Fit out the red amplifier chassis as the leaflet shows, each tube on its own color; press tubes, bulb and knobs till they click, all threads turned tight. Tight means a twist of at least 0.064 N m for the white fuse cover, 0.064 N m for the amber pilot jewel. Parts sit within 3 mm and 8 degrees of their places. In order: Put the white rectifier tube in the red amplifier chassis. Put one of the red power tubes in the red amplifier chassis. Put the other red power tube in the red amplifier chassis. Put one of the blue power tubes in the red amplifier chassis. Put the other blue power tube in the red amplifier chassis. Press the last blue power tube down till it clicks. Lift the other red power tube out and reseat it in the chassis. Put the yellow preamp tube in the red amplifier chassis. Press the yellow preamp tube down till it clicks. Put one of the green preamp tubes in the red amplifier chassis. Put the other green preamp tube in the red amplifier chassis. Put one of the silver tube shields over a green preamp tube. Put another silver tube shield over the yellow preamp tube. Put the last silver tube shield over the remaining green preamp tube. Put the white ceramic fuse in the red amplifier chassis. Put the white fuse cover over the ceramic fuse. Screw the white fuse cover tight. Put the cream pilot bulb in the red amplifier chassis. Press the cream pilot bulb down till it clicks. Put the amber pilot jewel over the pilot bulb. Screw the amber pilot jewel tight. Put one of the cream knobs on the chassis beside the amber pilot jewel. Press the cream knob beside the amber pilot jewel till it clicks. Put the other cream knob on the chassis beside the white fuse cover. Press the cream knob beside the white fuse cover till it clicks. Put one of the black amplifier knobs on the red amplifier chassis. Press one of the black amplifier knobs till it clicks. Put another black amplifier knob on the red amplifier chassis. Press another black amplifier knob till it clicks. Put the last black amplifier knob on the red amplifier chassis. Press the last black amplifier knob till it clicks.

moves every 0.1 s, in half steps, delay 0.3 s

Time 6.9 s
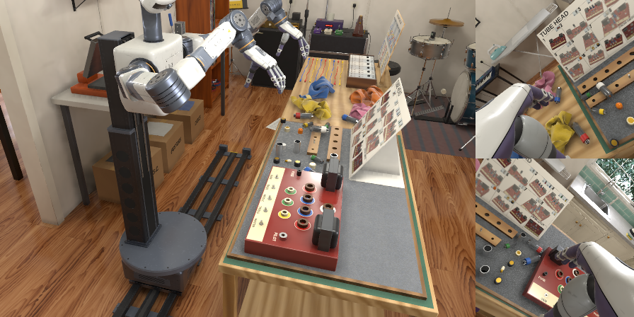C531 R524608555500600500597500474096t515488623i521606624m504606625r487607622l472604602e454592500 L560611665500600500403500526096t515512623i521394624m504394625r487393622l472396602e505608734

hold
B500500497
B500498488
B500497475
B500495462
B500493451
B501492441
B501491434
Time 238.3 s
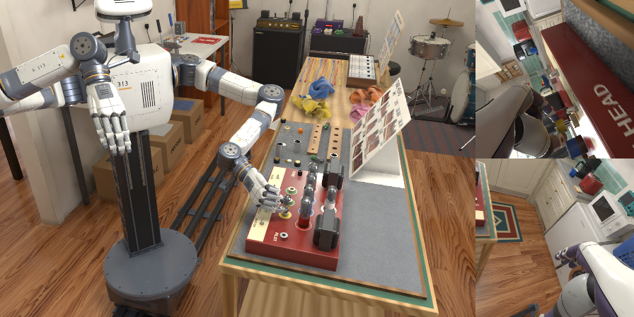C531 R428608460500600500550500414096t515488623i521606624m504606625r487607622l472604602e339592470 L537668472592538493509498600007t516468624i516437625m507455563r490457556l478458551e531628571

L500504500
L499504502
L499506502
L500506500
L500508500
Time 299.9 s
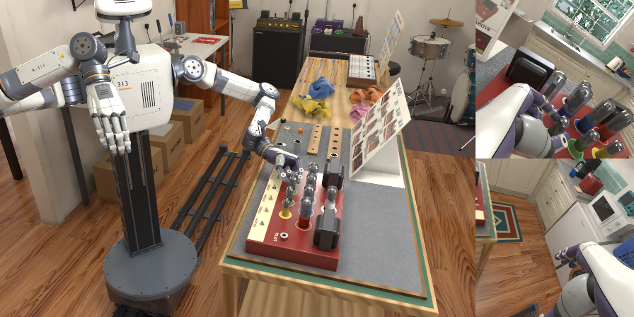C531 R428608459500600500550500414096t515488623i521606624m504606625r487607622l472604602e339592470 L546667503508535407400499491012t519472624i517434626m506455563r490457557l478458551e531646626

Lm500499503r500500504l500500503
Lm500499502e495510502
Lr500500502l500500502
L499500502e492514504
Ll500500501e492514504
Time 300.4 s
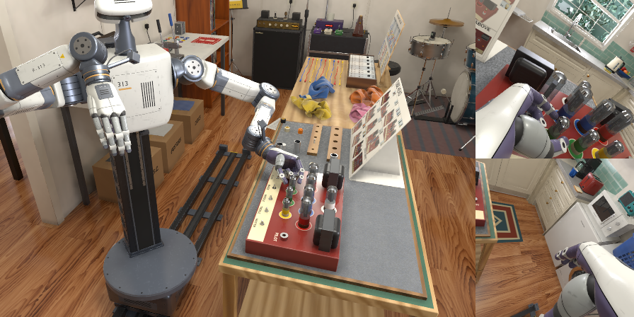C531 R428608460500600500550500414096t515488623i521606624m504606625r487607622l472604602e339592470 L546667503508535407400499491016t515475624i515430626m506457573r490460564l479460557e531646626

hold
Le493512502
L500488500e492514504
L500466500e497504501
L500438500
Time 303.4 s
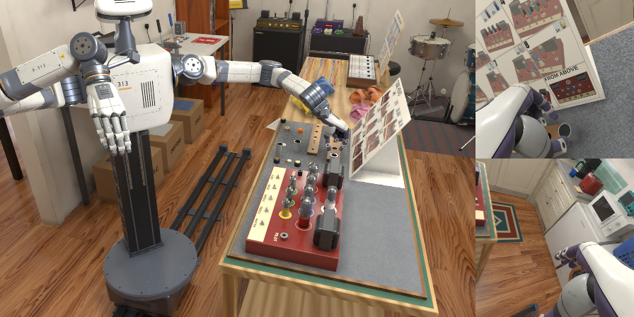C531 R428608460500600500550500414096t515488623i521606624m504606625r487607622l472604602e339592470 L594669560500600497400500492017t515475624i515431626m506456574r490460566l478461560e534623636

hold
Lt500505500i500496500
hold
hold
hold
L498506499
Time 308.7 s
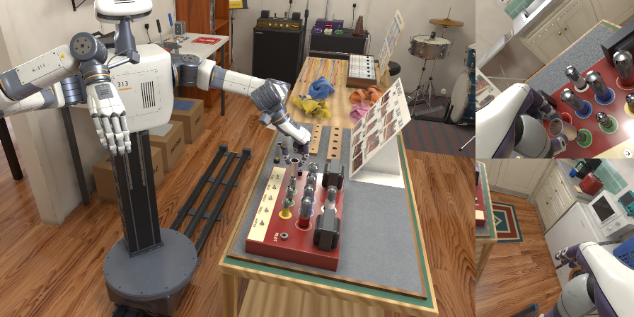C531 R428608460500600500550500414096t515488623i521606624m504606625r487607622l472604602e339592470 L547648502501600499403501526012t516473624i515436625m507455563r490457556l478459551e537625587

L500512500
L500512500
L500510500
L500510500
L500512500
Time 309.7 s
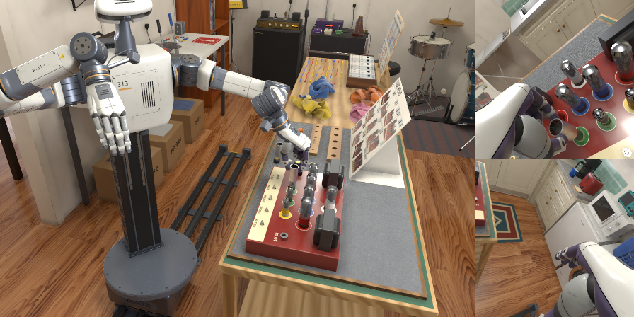C531 R428608460500600500550500414096t515488623i521606624m504606625r487607622l472604602e339592470 L547654502499600500403499526012t516473624i515436625m507455563r490457556l478459551e537628588

L500510500
L498512499
L498512499
L500512500
L500512500
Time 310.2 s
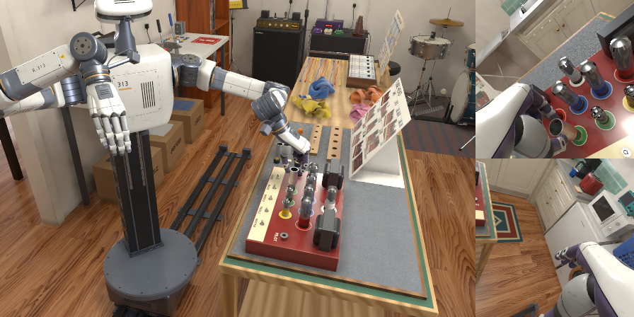C531 R428608460500600500550500414096t515488623i521606624m504606625r487607622l472604602e339592470 L547657502499600500403499526012t516473624i515436625m507455563r490457556l478459551e537629588

L500512500
L500510500
L500510500
L500512500
L500512500
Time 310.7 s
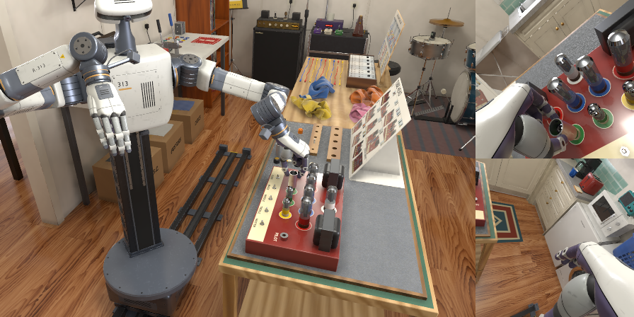C531 R428608460500600500550500414096t515488623i521606624m504606625r487607622l472604602e339592470 L547660502499600500403499526012t516473624i515436625m507455563r490457556l478459551e537630589

L500512500
L500512500
L500512500t500489497
L500512500
L500512500
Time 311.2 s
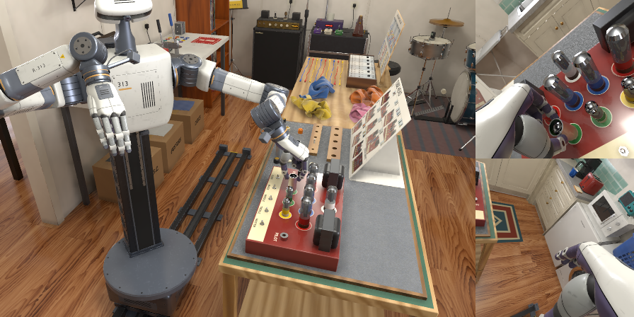C531 R428608460500600500550500414096t515488623i521606624m504606625r487607622l472604602e339592470 L547663502499600500403499526012t516473624i515436625m507455563r490457556l478459551e536631589

L500510500
hold
L500500500
hold
hold
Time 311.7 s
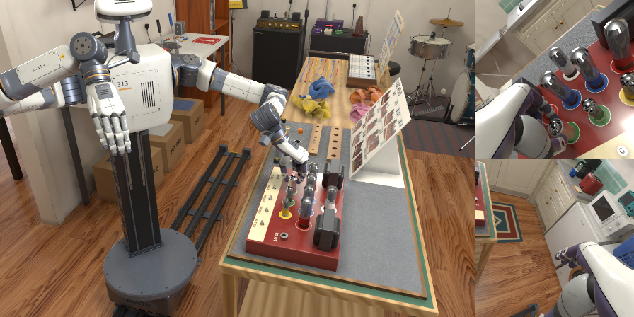C531 R428608460500600500550500414096t515488623i521606624m504606625r487607622l472604602e339592470 L547665502499600500403500526012t515473624i515436625m507455563r490457556l478459551e536632590

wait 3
Lt500492498i501508498
Lt500498500i500502500
Lt500501500i500499500
Lt500503500i500497500
Lt500505500i500494500m500500501
Lt500507500i500492500m500500502r500501502l500501504
Lt500504500i500495500m500502507r500502506l500501503
Lt500501500m500502508r500501504l501502506
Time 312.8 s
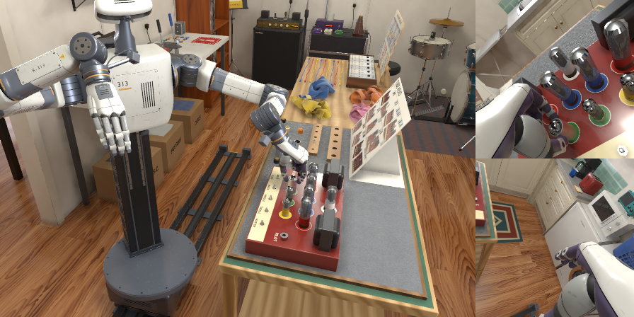C531 R428608460500600500550500414096t515488623i521606624m504606625r487607622l472604602e339592470 L547665502499600500403499526016t515475624i515433625m507455563r490457556l478459551e536632590

Lm500501507r500501506l501501504
Lm500500505r500501505l501501504
L500498500r500502503l500500502
Lr500500502
L500494500
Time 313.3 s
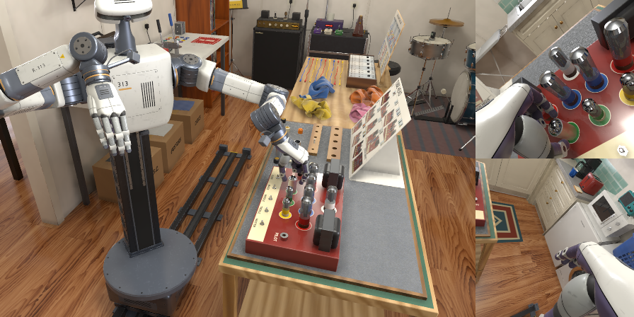C531 R428608460500600500550500414096t515488623i521606624m504606625r487607622l472604602e339592470 L547665502499600500403499526023t515480624i515427626m507457571r490459562l479461557e536632590

L500474500
L500450500
L501422503
L502408511
L506404530
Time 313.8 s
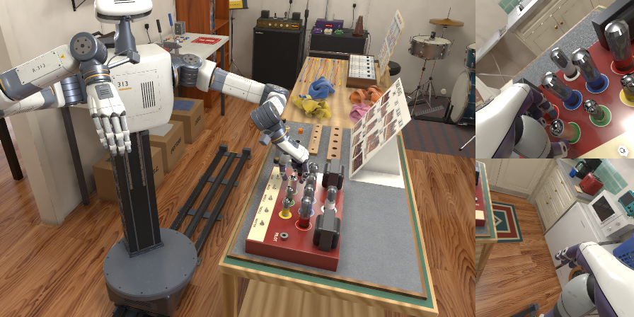C531 R428608460500600500550500414096t515488623i521606624m504606625r487607622l472604602e339592470 L547662502499600500403499526023t515479624i515427626m507457574r490460566l478461559e537631589

L512410551500502500500
L516424569e515464554
L519438583500502500500
L521452595500502500500
L522466599502504501500
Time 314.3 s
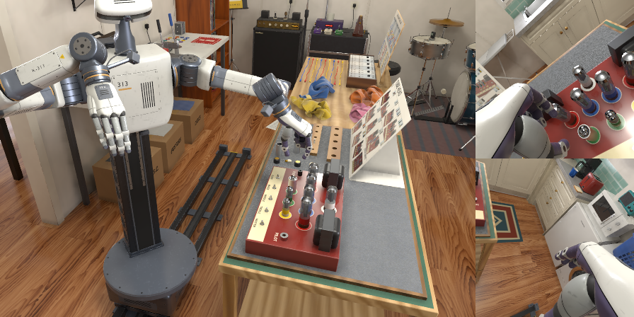C531 R428608459500600500550500414096t515488623i521606624m504606625r487607622l472604602e339592470 L548641507500600500404500526023t515479624i515427626m507457574r490460566l478461559e538624590

L523480602
L523492602
L520502592500502500500
L518510581
L513516560
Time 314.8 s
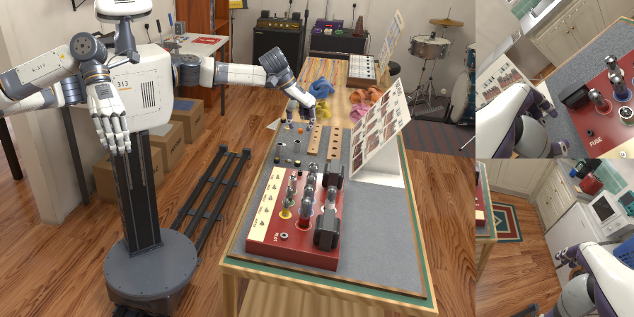C531 R428608460500600500550500414096t515488623i521606624m504606625r487607622l472604602e339592470 L554630533500600500404500529023t515479624i515427626m507457574r490460566l478461559e540618618

L509518539
L504512518499502502500
hold
hold
hold
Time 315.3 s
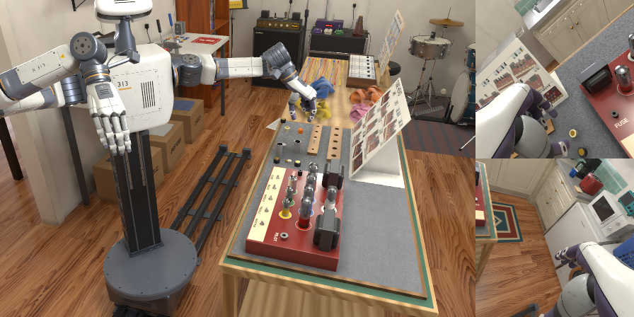C531 R428608460500600500550500414096t515488623i521606624m504606625r487607622l472604602e339592470 L557633549500600500404500530023t515479624i515427626m507457574r490460566l478461559e536614634

B502497502
B509491508
B519482515
B527472522
B534463528
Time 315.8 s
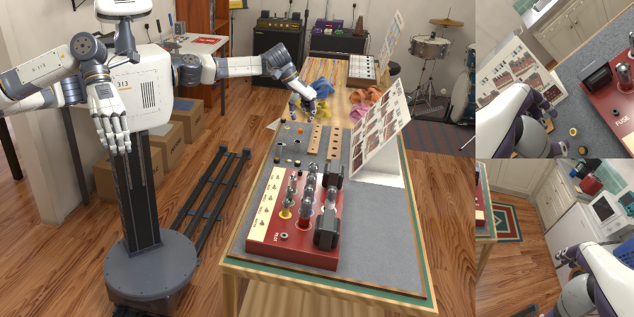C531 R428608459500600500551500414096t515488623i521606624m504606625r487607622l472604602e339592469 L557633550499600499405499530023t515479624i515427626m507457574r490460566l478461559e535614636

L496500492503500499500 B539457533
B541453535
B541450537
L502500501 B539450536
B534453534
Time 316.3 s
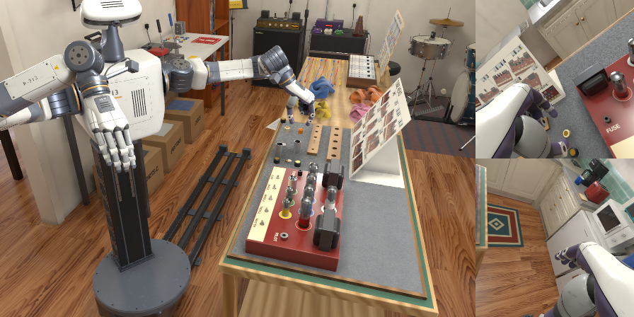C531 R434608439500600500559500419096t515488623i521606624m504606625r487607622l472604602e345592444 L554633541500600500402500521023t515479624i515427626m507457574r490460566l478461559e526614627

B528459529
B523466524
B516475517
B508486510
hold
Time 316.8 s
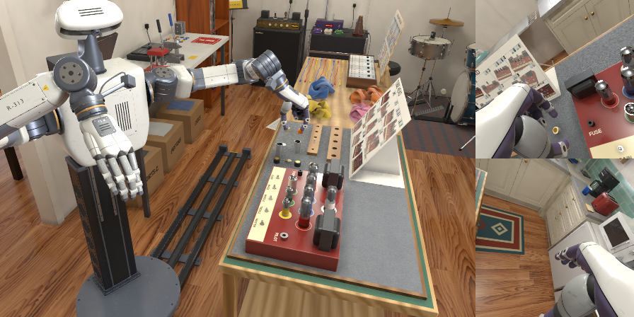C531 R442608414500600500568500427096t515488623i521606624m504606625r487607622l472604602e353592408 L548633531500600500400500508023t515479624i515427626m507457574r490460566l478461559e509614612

hold
hold
hold
hold
hold
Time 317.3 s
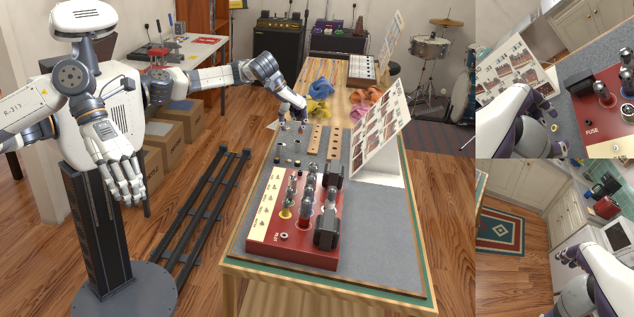C531 R443608411500600500570500429096t515488623i521606624m504606625r487607622l472604602e355592399 L547633531500600500400500506023t515479624i515427626m507457574r490460566l478461559e505614608

hold
hold
hold
hold
hold
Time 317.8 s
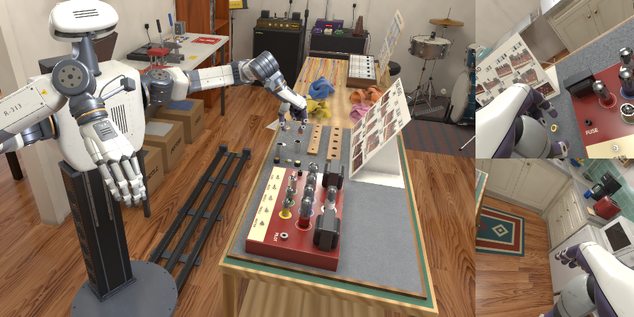C531 R443608411500600500570500429096t515488623i521606624m504606625r487607622l472604602e355592399 L547633530500600500400500506023t515479624i515427626m507457574r490460566l478461559e505614608

L499490521
L498482546
L497484575500502500500
L494494594
L495510602
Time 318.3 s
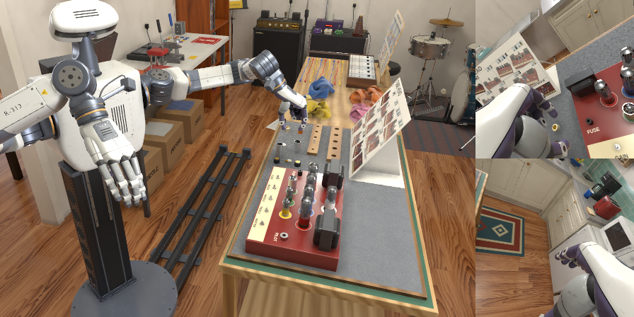C531 R444608411500600500570500429096t515488623i521606624m504606625r487607622l472604602e355592399 L547632533500600500400500506023t515479624i515427626m507457574r490460566l478461559e504614609

L495524602
L495540598500502500500
L496552594e401466556
L496568583497502501500
L498580576
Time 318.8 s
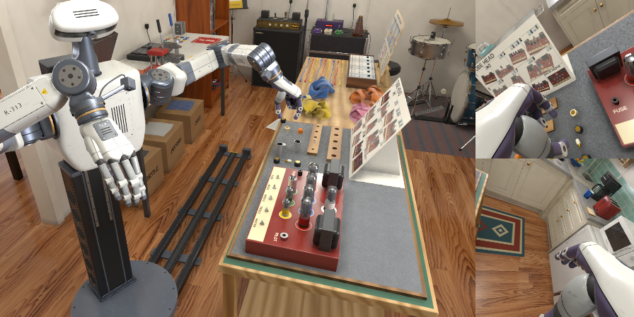C531 R443608411500600500570500429096t515488623i521606624m504606625r487607622l472604602e355592399 L546634556500600500400500507023t515479624i515427626m507457574r490460566l478461559e485602628

L499588563
L498592552
L497590537
L499584527
L500570517500502500500e504510501
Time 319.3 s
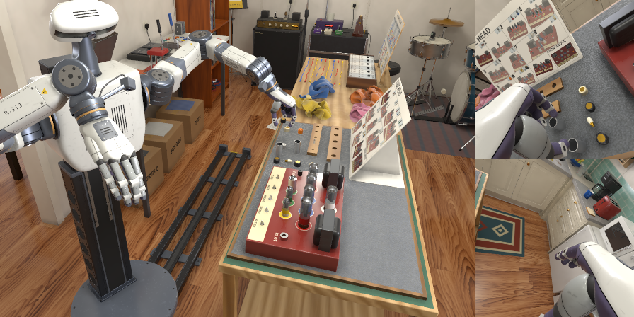C531 R443608411500600500570500429096t515488623i521606624m504606625r487607622l472604602e355592399 L545653575499600499400499508023t515479624i515427626m507457574r490460566l478461559e465596638

L500552511
L501530504
hold
hold
hold
